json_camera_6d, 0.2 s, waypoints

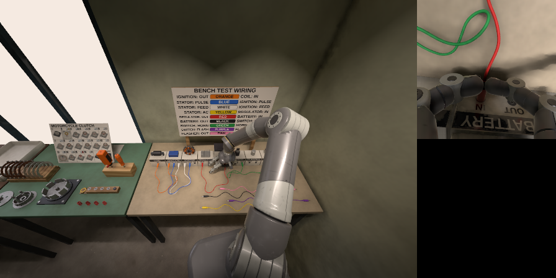R 117 198 1061, -3 66 75, -99 8 -11, 1, tips 0 -16 158, 30 106 170, 0 8 159, -30 106 170. Base. Camera 906, 0 -73 -68
{"arm": {"position": [0.117, 0.198, 1.061], "rotation": [0.130, 0.744, -0.655, -0.991, 0.077, -0.109], "gripper": 0.001, "thumb": [0.000, -0.016, 0.158], "index": [0.030, 0.106, 0.170], "middle": [0.000, 0.008, 0.159], "ring": [-0.030, 0.106, 0.170]}, "base": [0.000, 0.000, 0.000]}

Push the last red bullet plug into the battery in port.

{"arm": {"position": [0.118, 0.196, 1.058], "rotation": [0.131, 0.749, -0.650, -0.991, 0.080, -0.109], "gripper": 0.044, "thumb": [0.000, -0.037, 0.159], "index": [0.030, 0.122, 0.159], "middle": [0.000, 0.035, 0.160], "ring": [-0.030, 0.123, 0.159]}, "base": [0.000, 0.000, 0.000]}
